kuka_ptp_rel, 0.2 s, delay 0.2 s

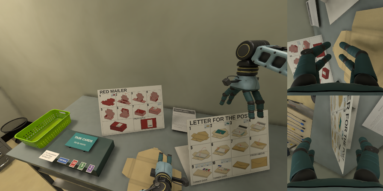R joints 125 41 -128 55 118 -110 -2, 515 -400 1128, -26 -4 -97, 95 15 -26, 112, tips 19 -66 131, 19 66 131, -19 66 131, -19 -66 131. L joints 25 6 -75 105 -23 -79 64, 436 -104 868, 79 -21 -58, -56 15 -82, 20, tips 19 18 131, 19 -18 131, -19 -18 131, -19 18 131. Torso joints 704. Base. Head -1 32. Camera 147 -6 1425, 84 -1 -54, -1 -100 0

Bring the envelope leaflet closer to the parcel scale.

R: PTP_REL {A1 -0.38, A2 -0.38, A3 0.01, A4 -0.74, A5 0.04, A6 -0.03, A7 -0.34}
L: PTP_REL {A1 0.12, A2 -0.20, A3 0.12, A4 -0.38, A5 0.18, A6 0.16, A7 -0.05}
L: GRIP(20.2)
SET_base({forward 0.9, left -1.2, turn_left 0.00})
